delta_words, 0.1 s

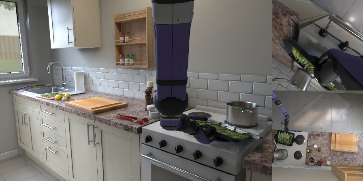R 364 372 1033, 79 -15 60, 11 99 10, 9, tips 18 45 116, 21 69 122, 3 69 124, -12 67 121, -27 65 107. Base. Camera 1345, 0 16 99, 100 2 0

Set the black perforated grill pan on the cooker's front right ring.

R right 5 down 3 tipnear 3 tipleft 5 close 9t504529477i499482495m502476489r500496499l500501500 B500500500
